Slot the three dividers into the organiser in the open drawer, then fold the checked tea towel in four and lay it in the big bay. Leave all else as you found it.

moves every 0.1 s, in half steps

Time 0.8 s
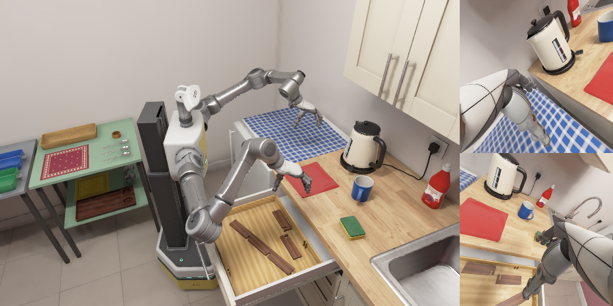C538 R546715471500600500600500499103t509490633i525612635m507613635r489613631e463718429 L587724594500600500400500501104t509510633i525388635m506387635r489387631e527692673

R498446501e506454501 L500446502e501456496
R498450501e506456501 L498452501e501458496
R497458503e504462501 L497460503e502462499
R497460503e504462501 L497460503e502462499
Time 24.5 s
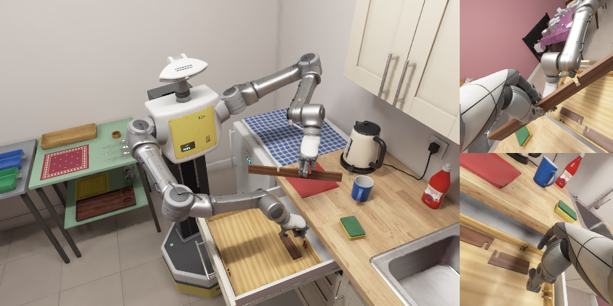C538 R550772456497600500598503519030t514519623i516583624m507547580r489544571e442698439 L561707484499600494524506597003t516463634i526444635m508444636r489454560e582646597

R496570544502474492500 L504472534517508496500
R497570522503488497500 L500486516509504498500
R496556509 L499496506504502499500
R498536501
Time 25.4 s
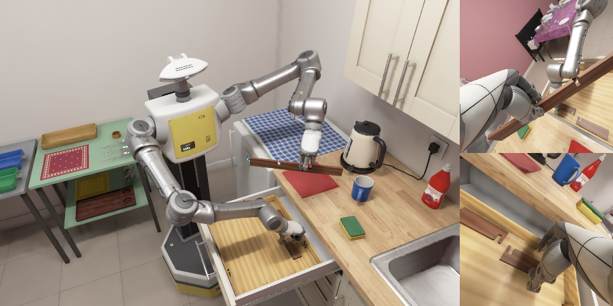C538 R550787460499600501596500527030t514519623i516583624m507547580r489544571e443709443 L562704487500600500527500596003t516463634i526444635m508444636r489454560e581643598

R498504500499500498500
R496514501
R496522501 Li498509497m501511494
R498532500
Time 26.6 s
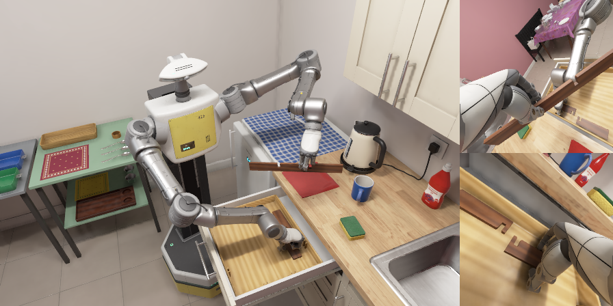C538 R550799460501600499596500528030t514518623i516583623m507547580r489544571e444717447 L562704487500600500527500596003t516462634i525442635m508444635r489454560e581643598

Rt500501499i500498500 Lt504479492i498508497m497513493
Rt501505500i501495500 Lt504482493i499507497
Lt504483494i499506498m499511494
Ri501495500 Lt504484495m502507497
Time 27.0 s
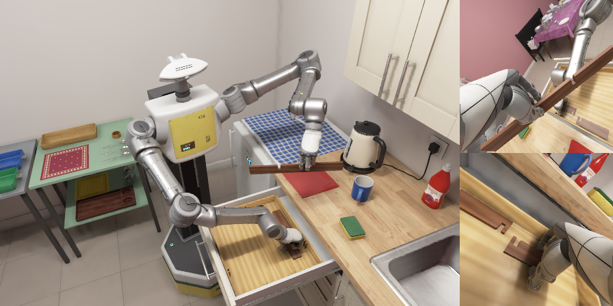C538 R551799460501600499596499528025t515522622i517579623m507547580r489544571e444717447 L562704487500600500527500596003t516463634i526442635m505445635r489454560e581643598

Ri500495500 Lt503485495i499506498
Rt500499500i499500500 Lm500508496
Rt500503499i500498499m500500499r500500499 Lt503486496i499505498
Rt500506499i501495499m500500497r500500497
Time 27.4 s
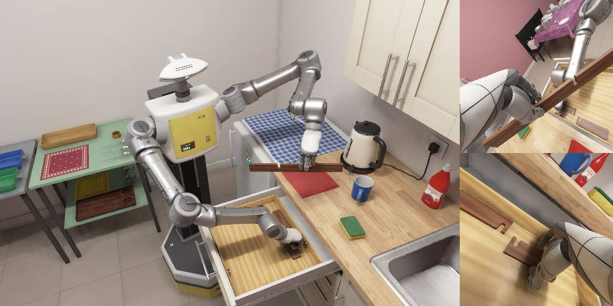C538 R550799460500600499596500528024t515522622i517578623m507547580r489544571e444717447 L562704487500600500527500596003t516463634i526442635m506445635r489454560e581643598

Rt500509498i501492498m500500496
R496496501t500508499r500500497
R496490501t500508499i501491498m500500497r500500497e504490499
R496478501t500508499m500500497r500500497e501484494
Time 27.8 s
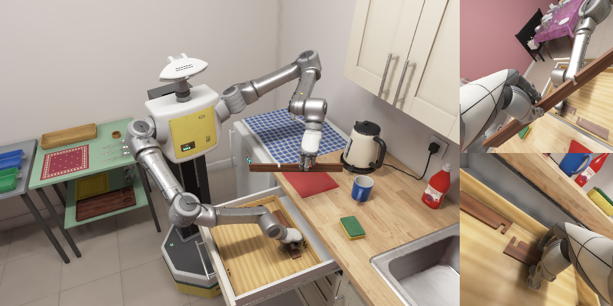C538 R550798460500600499596500527022t515524622i517577623m507547576r489544567e444716447 L562704487500600500527500596003t516463634i526442635m506445635r489454560e581643598

R496468501t500509498m500500497r500500497e502478490
R496450501t500510498m500500497r500501497e497472485
R492436498t500510498i501492499m500500497r500501497e490466479 L494498499502498500500
R475432482500506500500t500510498m500500497r500501497e474464469 L489500487504494499500
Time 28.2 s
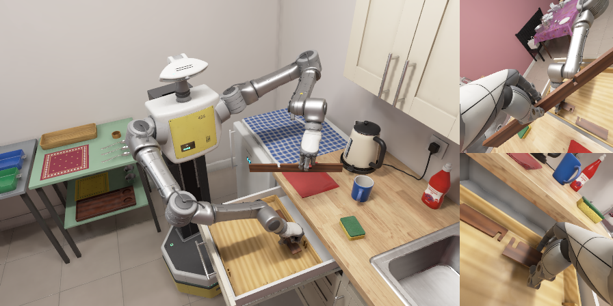C538 R549787459500600499596500527020t515524623i517575623m507547571r489545563e442710443 L562704487500600501526499597003t516463634i526442635m506445635r489454560e581643598

R457438465502512500500t500510497i501492498m500500497e453470463 L481504475506490499500
R440446449502516500500t500510497m500501498r500501498e438474459 L471508465508484500500
R430454441500518500500t500510497m500501498e427476459 L469510458511480498500
R424456437500518500500t500510498m500501499r500501499e423476462 L469510456511480498500
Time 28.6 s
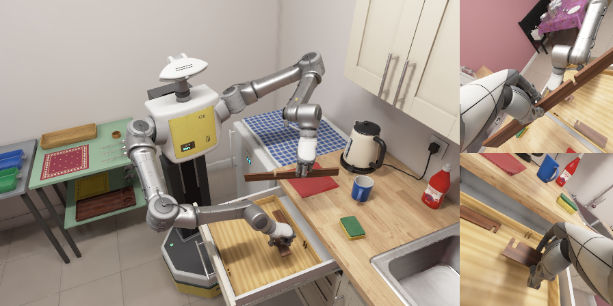C538 R538776449501600499599500516021t515524623i517575623m507548569r489546560e428704433 L557706480500600507516493599003t516463634i526442635m506445635r489454560e582641587

R424456437502518500500t500510498e426474466 L469510458511480498500
R424456437502520500500t500510498e422474472 L469510458509478498500
R424456439500520502500t500510497e425474477 L471510458509478498500
R426456440500520502500t500510497e428472481 L471518458511480498500
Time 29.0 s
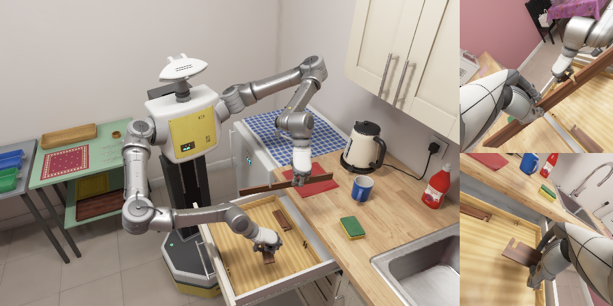C538 R520766434501600499600499499021t515524623i517575623m507548568r489546560e410699427 L550710469499599516498484599003t516463634i526442635m506445635r489454560e581639571

R428458438500522500500t500510497e429472486 L471530458510482500500
R432460441500524500500t500510497e437474489 L473554459512484501500
R435462446501526502500t500510497e444478493 L474578463512486503500t502487496
R436464446501528502500t500510497e448478496 L476590464510488502500
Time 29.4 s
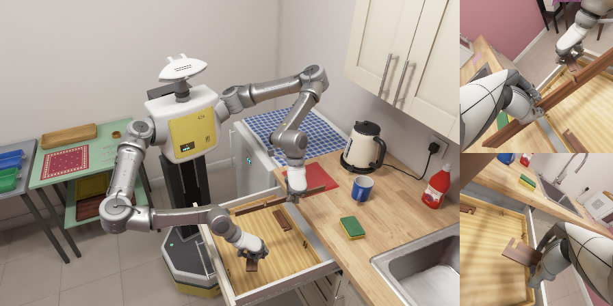C538 R505757420500600500598500480021t515524623i517575623m507548568r489546560e394693424 L545724461495597525486474596003t516463634i526442635m506445635r489454560e578642554

R438462449500528500500t500510497e447476498 L477594466510488502500
R438462449500528500500t500510497 L475594466511488505500
R438462449500528500500t500510497 L475594466511488505500
R438462449500528502500t500510497 L476596464512488503500
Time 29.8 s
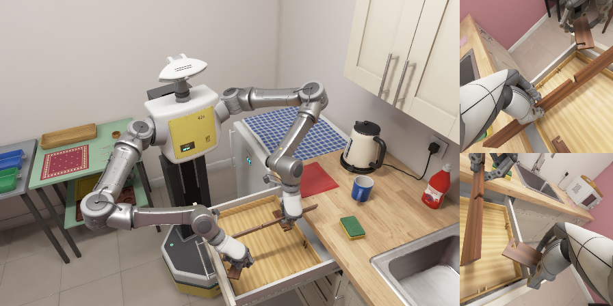C538 R491749409501600500591499459021t515524623i517575623m507548568r489546560e381688425 L539745453490594534478465591003t516463634i526442635m506445635r489454560e575653537

R438462449500528502500t500510497 L478596464510488502500e471562423
R440462449500528500500t500510497 L479594466510488502500e467562429
R445466454500526500500t500510497 L480592471509488504500e467566437
R460474468500518502500t500510497 L484586480505490503500
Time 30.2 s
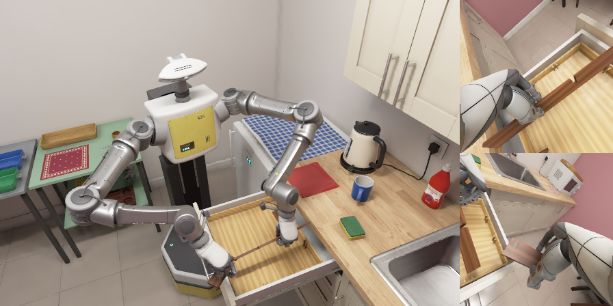C538 R480743399501600500582500443021t515524623i517575623m507548568r489546560e370683426 L535763446485590540472457586003t516463634i526442635m506445635r489454560e568666522

R477484482500510502500t500510497 L493576488502496500500
R491490494t500510497 L499556498500498500500
Rt500510497 L501534502
Rt500510497 L501514504
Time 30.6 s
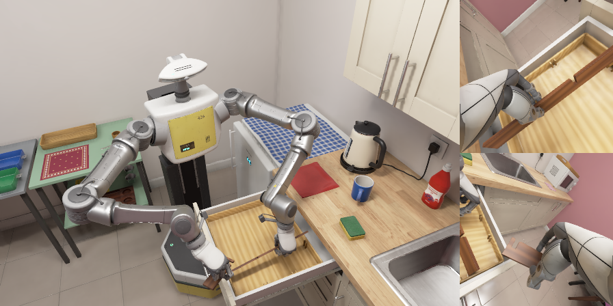C538 R477741396500600500580500439021t515524622i517575623m507548568r489546560e368681427 L534777444483589541470455584003t516463634i526442635m506445635r489454560e566676518

Rt500510497
Rt500510497
Rt500510497 L500498502
Rt500510497
Rt500510497
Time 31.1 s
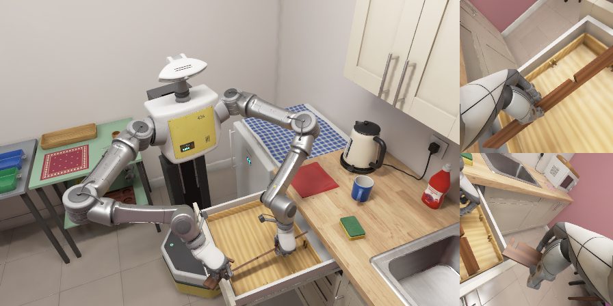C538 R477741396500600500580500439021t515524622i517575623m507548568r489546560e368681427 L534777444483590541470456584003t516463634i526442635m506445635r489454560e566676518

R501498504t500510497i501493498 L503498505
R503498505t500510497
Rt500510497
Rt500510497
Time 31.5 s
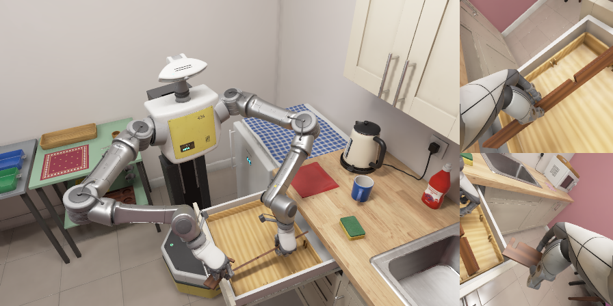C538 R477741396500600500580500440021t515524622i517575623m507548568r489546560e369682427 L534777444483590541470456584003t516463634i526442635m506445635r489454560e566676518

Rt500510498
Rt500510498
Rt500510497 L501502504499504504500t502481493i498508496m499511493
Rt500510497 L501508504498508510500t502478492i497510496m499513493
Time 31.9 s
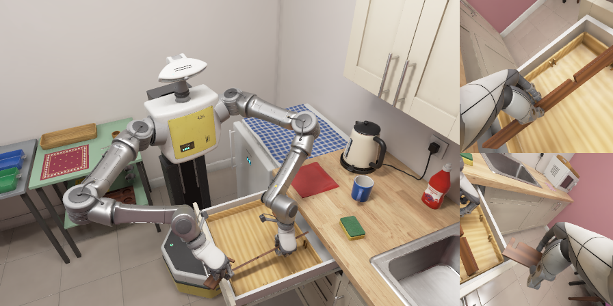C538 R477741396500600500580500440021t515524623i517575623m507548568r489546560e369682427 L534778445483589541472455585003t516463634i526442635m505445635r489454560e566676518

Rt500510497 L501512502495508511500t502477491m500513492
Rt500510497 L501514502496508507500t502477491
Rt500510497 L500514502499506506500t502477492i498511496m503512493
Rt500510497 L496508501t502478492
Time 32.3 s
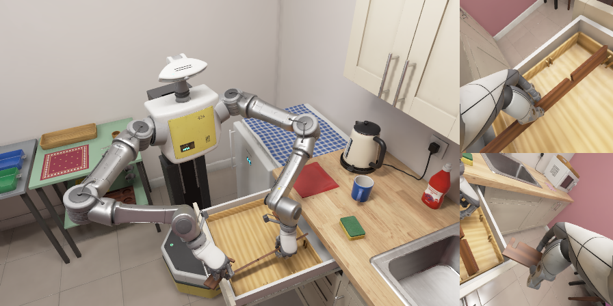C538 R477741396500600500580500440021t515524622i517575623m507548568r489546560e369682427 L534781444479589541479455587003t516463634i525442635m507446634r489454560e567680520

Rt500510497 L494506501t501478491m501511493
Rt500510497 L495508503498500501500t501477491m498509495
Rt500510497 L499510504497500503500t502476491i498509496
Rt500510497 L501512502497500503500t502476491e497510497
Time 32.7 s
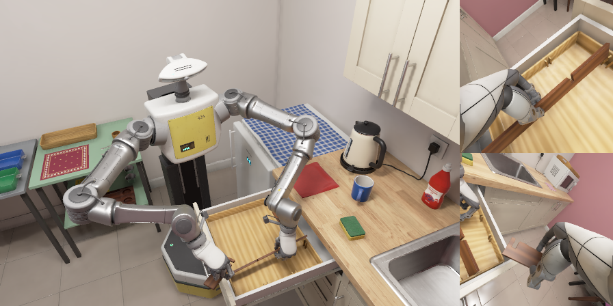C538 R477741396500600500580500440021t515524622i517575623m507548568r489546560e369682427 L534783444478589540480456588003t516463634i525443635m508446634r489454560e568682520

Rt500510497 L501512502494500501500t502476491
Rt500510497 L501506506484500496500t502476491
Rt500510497 L499502514473500492500t502477491
Rt500510497 L498500518466500488500t502477491
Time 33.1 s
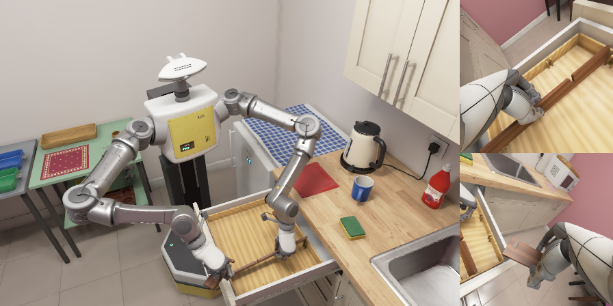C538 R477741396500600500580500440021t515524622i517575623m507548568r489546560e369681427 L534785445482595526478470593003t516463634i525442635m508446634r489454560e571684524

R501496504498500500500t500510497 L495500519464500488500t502477491
Rt500510497 L494500519462500487500t502477491
Rt500510497 L494504517466500488500t502477491m497510494
Rt500510497 L497510514473500492500t502477491
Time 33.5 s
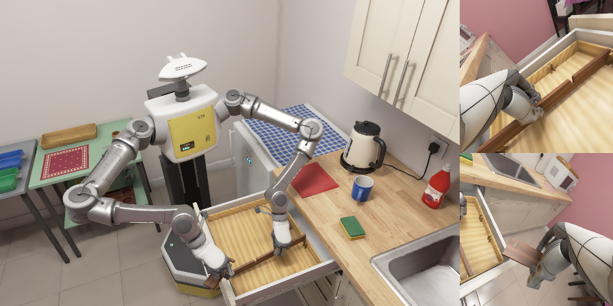C538 R477741396500600499580500440021t515524622i517575623m507548568r489546560e369682427 L533786447492600501477497597003t516462634i525442635m506446634r489454560e577696537

Rt500510497 L500520510482500496500t501477491m499511494
Rt500510497 L501530506492500498500t501478492
Rt500510497 L501538504t501478492
Rt500510497 L501538504t501478492m496510495
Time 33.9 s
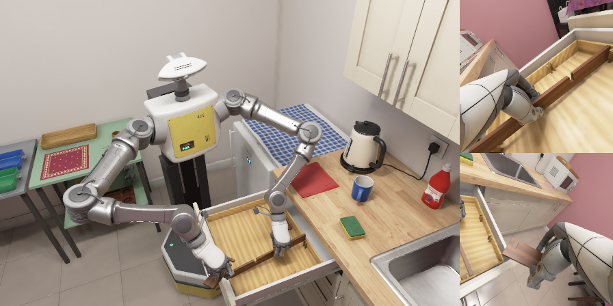C538 R477741396500600499580500440021t515524622i517575623m507548568r489546560e369682427 L533789447493600495477503597003t516463634i525442635m509445634r489454560e577703541

Rt500510497 L501530504t501478492e493520494
Rt500510497 Lt501478492e497510495
Rt500510497 Lt501478492m500511495
Rt500510497 L501510504t501478492m501511494
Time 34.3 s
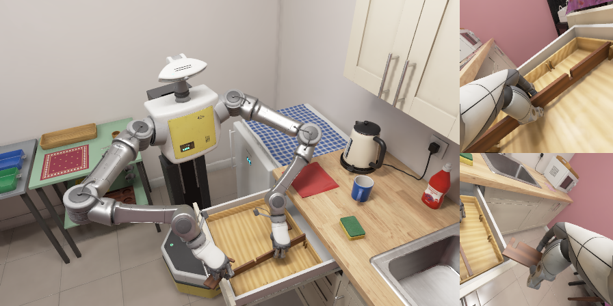C538 R477741396500600499580500440021t515524622i517575623m507548568r489546560e369682427 L533791447493600495477503597003t516462634i525442635m505446634r489454560e577705541

Rt500510497 Lt501478492
Rt500510497 L501504504t501478492m499511495
Rt500510497 L501496504t501478492m497510495
Rt500510497 L499480504t501478492
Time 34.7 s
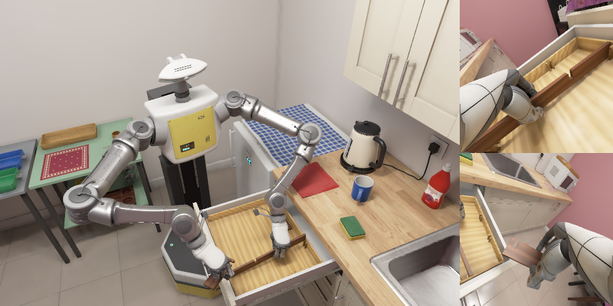C538 R477741396500600499580500440021t515524622i517575623m507548568r489546560e369682427 L533791447493600496477503597003t517462634i525441635m507445635r489454560e577705541

Rt500510497 L500460502t501478492i498511496m497511494
Rt500510497 L501450502t500479492m500512493
Rt500510497 L500452502t500479492e506458493
Rt500510497 L498460500507502506500t500478492
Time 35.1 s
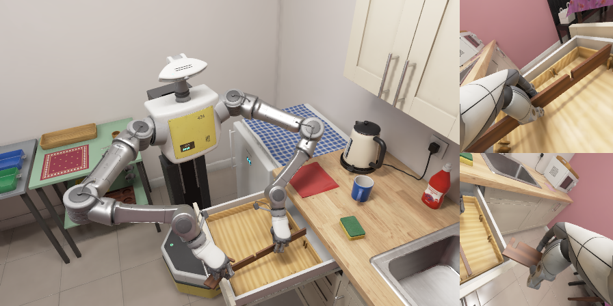C538 R477740396500600499580500440021t515524622i517575623m507548568r489546560e369682427 L533781447493600496477502597003t516463634i525442635m509445635r489454560e579698541

Rt500510497 L500472498518502512500t500478492i498510496m496510495
Rt500510497 L501484496527504517500t500477491
Rt500510497 L499488496532504520500t501477491i499508496m497511494
Rt500510497 L499490496536502523500t501477491
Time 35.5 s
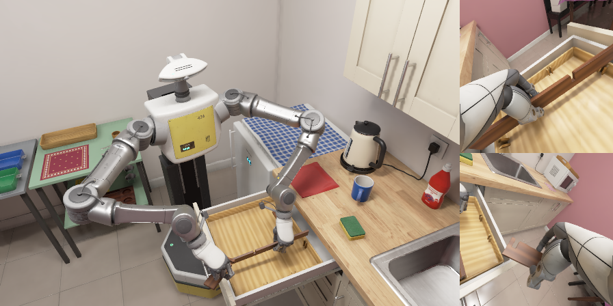C538 R477741396500600499580500440021t515524622i517575623m507548568r489546560e369682427 L532778447482597514480482596003t516463634i525442635m506445635r489454560e577684534

Rt500510497 L499492496536502523500t500478491i498509496m500512493
Rt500510497 L499492496530502519500t500478492
Rt500510497 L497492497522502513500t500478492m497511494
Rt500510497 L498494501515502508500t500478492m496511494
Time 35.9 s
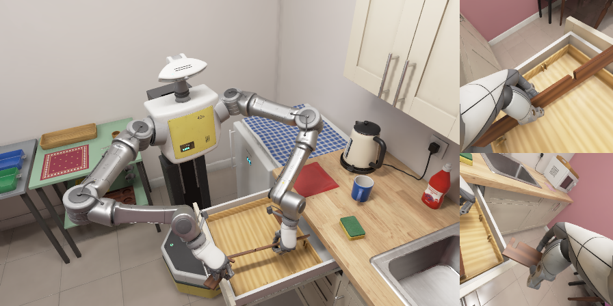C538 R477741396500600499580500440021t515524622i517575623m507548568r489546560e369682427 L532777446468588536486458590003t516463634i525443635m509445635r489454560e571674524

Rt500510497 Lt500477492
Rt499510497 Lt501478492
Rt499510497 L499500504500500500500t500478492m499512493
Rt499510497 Lt500478492
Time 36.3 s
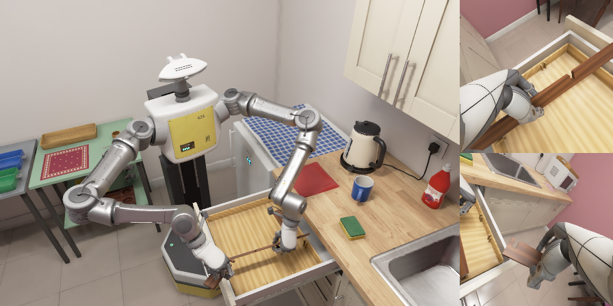C538 R477741396500600499580500440021t515524622i517575623m507548568r489546560e369682427 L531777447467587538487456589003t516462634i525442635m503445635r489454560e570675523

Rt499510497 Lt500478492m501512493
Rt499510497 L501506502500498498500t500478492m503512493
Rt499510497 L503518503501496496500t500478491
Rt499510497 L505528505501494494500t499478492m499511494e491514488
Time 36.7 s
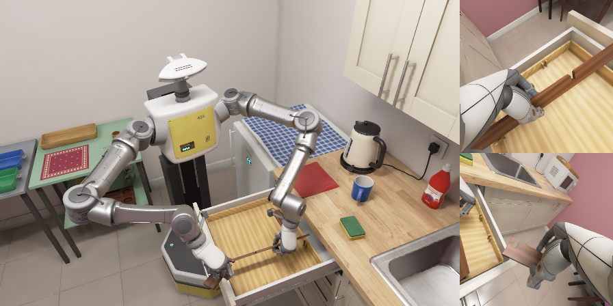C538 R477741396500600499580500440021t515524622i517575623m507548568r489546560e369682427 L532780447468587538484456588003t516463634i525442635m509445635r489454560e569676522

Rt499510497 L505530505501494494500t499478492e491518486
Rt499510497 L501526502501496496500t500478492e490516490
Rt499510497 L500520502t500478492
Rt499510497 L498514501t500478492
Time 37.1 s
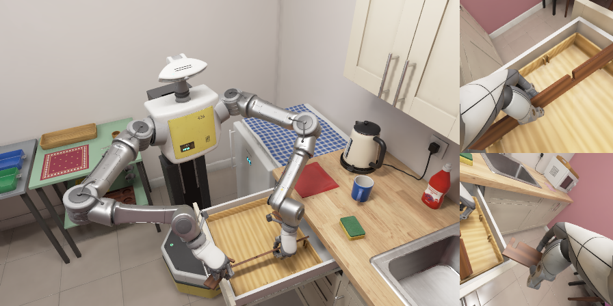C538 R477741396500600499580500440021t515524622i517575623m507548568r489546560e369682427 L533785447469587538481455587003t516463634i525442635m508445635r489454560e568678520

Rt499510497 L496508501t500478492
Rt499510497 L496506501t500478492
Rt499510497 L494508501498500501500t499477492
Rt499510497 L496510501t499477492
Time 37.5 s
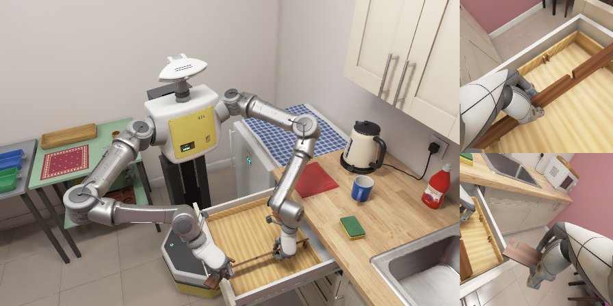C538 R477741396500600499580500440021t515524622i517575623m507548568r489546560e369682427 L532787447469587538481456588003t516463634i525442635m508445635r489454560e568680520

Rt499510497 L498512501497500503500t499477492i499508497
Rt499510497 L500510502492500500500t499478492
Rt499510497 L501508504484500496500t499478492
Rt499510497 L500506508475500492500t499478492
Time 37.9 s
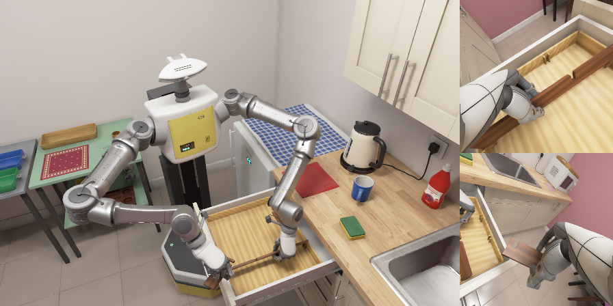C538 R477741396500600499580500440021t515524622i517575623m507548568r489546560e369682427 L532790446470591530481464591003t516463634i526443635m508445635r489454560e569683522

Rt499510497 L499504512468500488500t499478492
Rt499510497 L497504512462500487500t500477491
Rt499510497 L497504512462500487500t500477492
Rt499510497 L497506512465500490500t500477492
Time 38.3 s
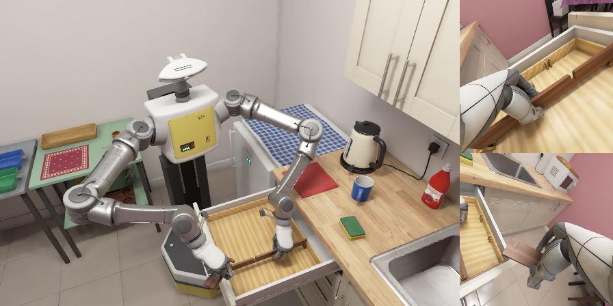C538 R477741396500600499580500440021t515524622i517575623m507548568r489546560e368682427 L532791447480598505479491597003t516462634i526442635m508445635r489454560e576696536

Rt499510497 L500510510471500491500t500478492
Rt499510497 L499516506481500495500t500478491
Rt499510497 L499518504t500478491
Rt499510497 L500514502498500500500t500478491
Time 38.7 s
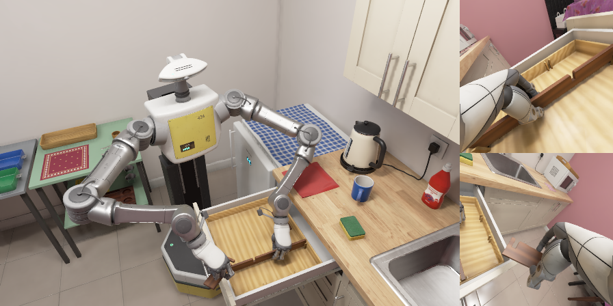C538 R477741396500600499580500440021t515524622i517575623m507548568r489546560e369682427 L532795447483598494479503598003t516462634i526442635m508445635r489454560e577708544

Rt499510497 L501506502t500478492
Rt499510497 Lt500478492
Rt499510497 Lt500478492
Rt499510497 L500498502t500478492
Rt499510497 Lt500489497i499504499m499506497
Rt499510497 L500496502t500499500i500500501m500501500
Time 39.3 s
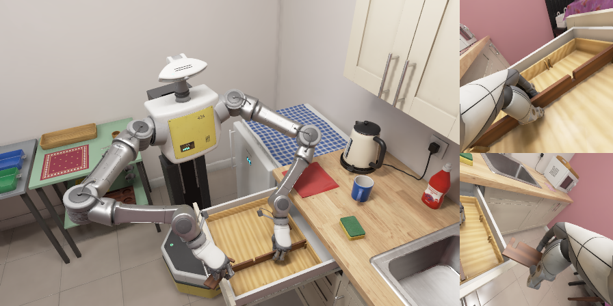C538 R477741396500600499580500440021t515524622i517575623m507548568r489546560e369682427 L532795447483598493479503598004t516463634i526442636m508445635r489454560e577709545

Rt499510497 L500494502t500501500i500499500m500499500
Rt499510497
Rt499510497 L500488502t500500499i500499499m500499499
Rt499510497 L500476502t500500499e504478493
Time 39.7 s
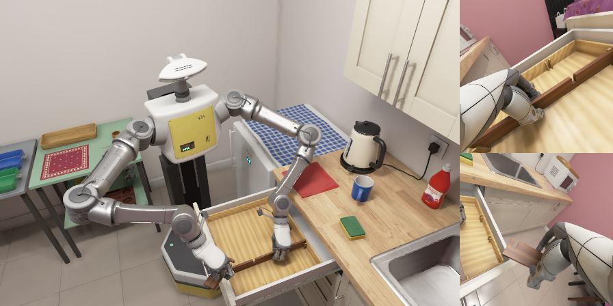C538 R477741396500600499580500440021t515524622i517575623m507548568r489546560e369682427 L532793447483598493479503598007t516465634i526440635m508443635r489454560e577708545

Rt499510497 L500456502t499504500i500495500m500495500e508462492
R501498504502502500500t499510497 L499434504500498500500t499508500i500491500m500488500r500502505e512450494
R516498512505506505500t499510497 L495416503495494495500t498510500i500488500m499485500r500503508e513448499
R540498524511510513500t499510497 L489406502489490487500t498510500i500488500m499486500r500502508
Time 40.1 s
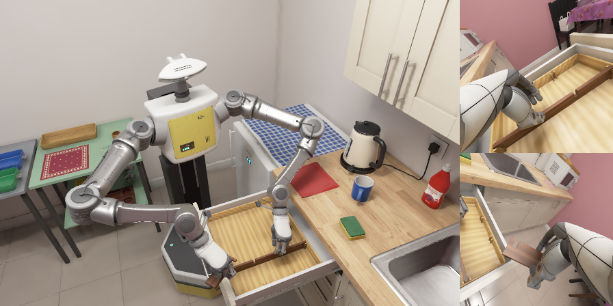C538 R479741398497600503578504437021t515524622i517575623m507548568r489546560e371682426 L532778447487599490476507597028t515474634i526430635m508429635r489456566e580698545

R562500535520516521500t499510497 L485402503484484480500t499507500i500490500m499490500r500501506
R580500545526520529500t499510497e635480486 L483400502479480475500t499503500
R585500548528524531500t499510497 L479400501473478473500t500499500r500500502e491490475
R583498550530524530500t499510497 L477402503469480472500e487494468
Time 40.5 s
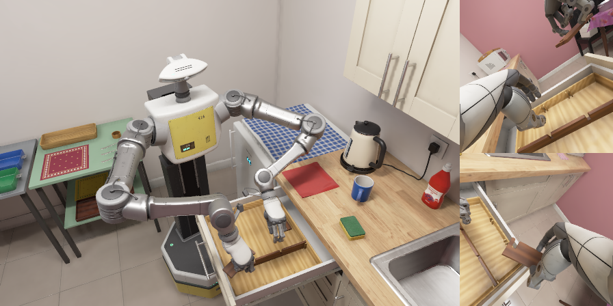C538 R496741408479595525563533429021t515524622i517575623m507548568r489546560e397678423 L529756446507596472465529589040t514477634i526422635m507422635r489457571e580694543

R579500549531524526500t499510497 L476406505465484473500e484502470
R574502546531526524500t499510497 L477412503460488476500e484514474
R570502543532528522500t499510497 L479416503456490477500e485516476
R568502542534528520500t499510497 L481420504456492477500e482516473
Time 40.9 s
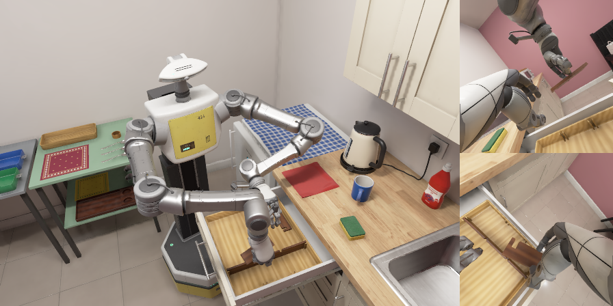C538 R510742417471582550543558430021t515524622i517575623m507548568r489546560e425678429 L526738446525583449464556574039t514477634i526422635m507422635r489457571e577695538

R559502538529524517500t499510497 L479436493462494479500e481516469
R541502528520518513500t499510497 L478464481471496483500e476518464
R521500515510510509500t499510497 L480488473482496490500e475518466
R507498506503504503500t499510497 L482504471e480514473
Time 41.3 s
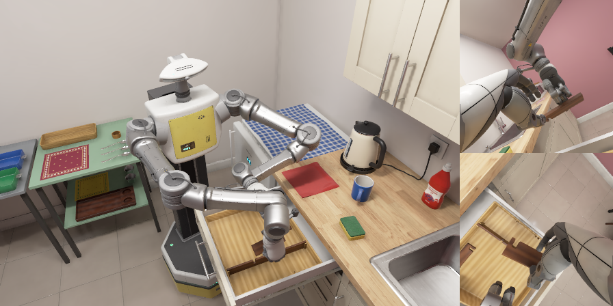C538 R521742424471568567526573437021t515524622i517575623m507548568r489546560e443680437 L523729442536566434469575559039t514477634i526422635m507422635r489457571e573699531

Rt499510497 L488510479
Rt499510497
Rt499510497
Rt499510497
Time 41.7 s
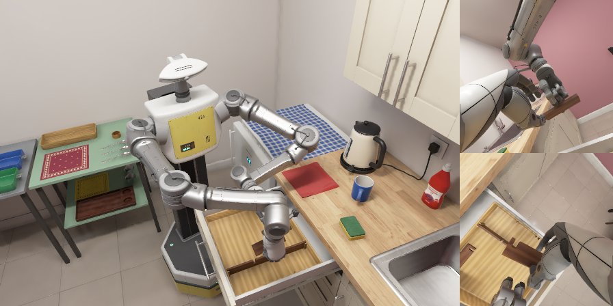C538 R521742424471568567526573437021t515524622i517575623m507548568r489546560e444680438 L522730439536566434469576558039t514477634i526422635m507422635r489457571e571700528

Rt499510497
Rt499510497
R496498501t499510497
R492498500t499510497 L496498499
Rt499510497 L494498499
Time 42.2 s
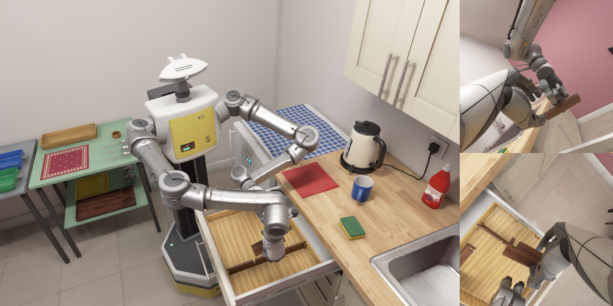C538 R521742424471568567526573437021t515524622i517575623m507548568r489546560e443680437 L521730439536566434469575558039t514477634i526422635m507422635r489457571e571700528

Rt499510497
Rt499510497
Rt499510497
Rt499510497 Lt500499500
Rt499510497 L501506496499500498500t501495500i500504500m500504500
Rt499510497 L505516489497500497500
